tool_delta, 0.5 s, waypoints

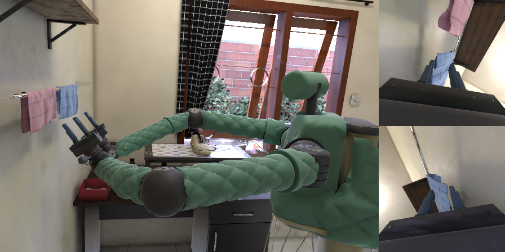R -468 213 1169, -57 -82 -9, -81 58 -13, 36. L -437 204 983, -57 -82 -9, 81 -58 13, 36. Base. Camera 1457, 1 19 98, 100 -6 0

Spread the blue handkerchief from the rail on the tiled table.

R497502539 L500500541 B500500500
